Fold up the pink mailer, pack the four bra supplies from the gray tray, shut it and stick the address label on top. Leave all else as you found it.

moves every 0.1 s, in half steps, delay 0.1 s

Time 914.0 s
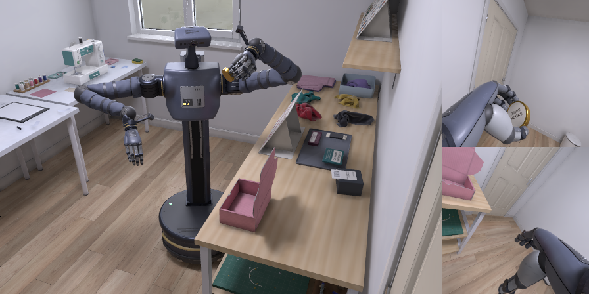C529 R407720616507598480532479408090t515494625i521600625m504599625r487599622l472600605e326670688 L508603585427545448458531585051t515489624i521423625m505421625r488429621l473410609e582637675

L454464522505498512500
L468478516502498509500
L483488509501500504500
L495496503
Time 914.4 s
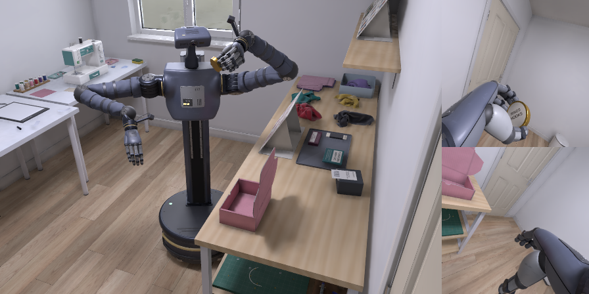C529 R407720616507598480532479408090t515494625i521600625m504599625r487599622l472600605e326670688 L500598589425541448455526586051t515489624i521423625m505421625r488429621l473410609e578633673

hold
hold
hold
hold
L498512491502498499500
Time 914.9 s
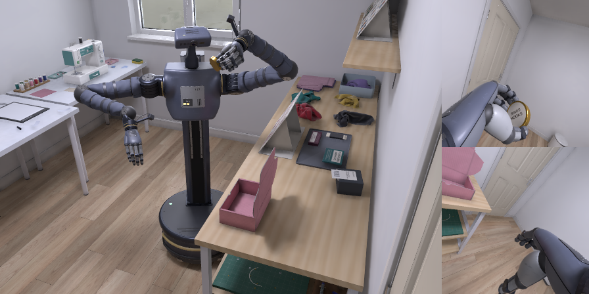C529 R407720616507598480532479408090t515494625i521600625m504599625r487599622l472600605e326670688 L500598589425541448455526586051t515489624i521423625m505421625r488429621l473410609e578633673

L498540470504496495500e495502494
L497576447507492490500e492506485
L496608430513486483500e485510475
L496638422516480480500e479512466
